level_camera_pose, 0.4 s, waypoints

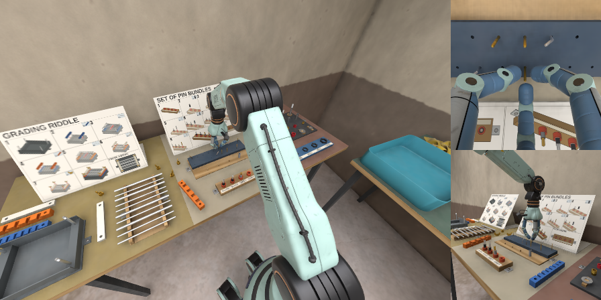R -38 584 623, -1 100 0, -100 -1 4, 13, tips 0 -15 147, 12 8 146, -13 8 147. Base. Camera 638, 0 71 71, 100 0 0
R491646406499600500400499504013t500500500i500500500m500500500 B500500500

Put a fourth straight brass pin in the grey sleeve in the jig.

R491646406499600500400499504003t500506500i495497500m504497500
